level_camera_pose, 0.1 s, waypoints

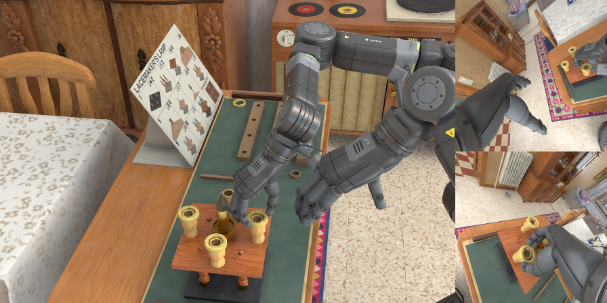R 15 786 790, 0 100 -1, -91 0 -42, 39, tips 16 18 125, 24 72 126, 7 72 125, -10 42 56, -22 42 51. L 140 562 579, 0 100 0, 100 0 4, 96, tips 15 12 123, 21 -106 124, 4 -106 125, -13 -107 122, -28 -104 102. Base. Camera 994, -4 61 79, 100 6 0
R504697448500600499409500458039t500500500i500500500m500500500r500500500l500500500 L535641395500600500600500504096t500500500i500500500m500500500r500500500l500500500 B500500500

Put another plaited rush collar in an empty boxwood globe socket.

R504697447501600500409500459041t500499500i500501500m500501500 L535640395500600500600500504096
